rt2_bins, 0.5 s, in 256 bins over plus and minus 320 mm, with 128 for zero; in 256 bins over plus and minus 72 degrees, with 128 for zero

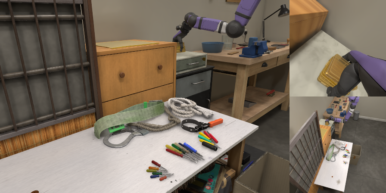R 45 -546 284, 1 0 -100, -21 -98 0, 77, tips 15 2 122, 21 94 122, 4 94 123, -12 94 119, -28 89 104. Base. Camera 1203 487 473, -59 -73 -34, -77 64 -3

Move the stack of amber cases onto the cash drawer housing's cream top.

0 117 107 127 128 128 117 85 128 128 128 128 128 128 128 128 128 128 128 128 128 128 128 128 128 128
